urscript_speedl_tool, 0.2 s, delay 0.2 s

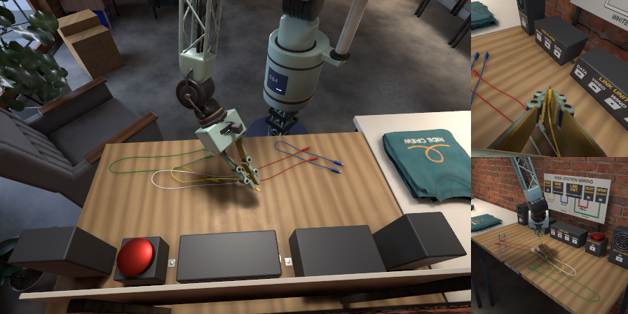R 44 663 370, 47 78 -42, -66 0 -75, 10. Camera 770, -1 82 58, 100 1 0

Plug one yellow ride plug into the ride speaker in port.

speedl(in_tool([0.152, -0.153, 0.125, -0.29, -0.03, 0.32]), a=5)
rq_move(255)
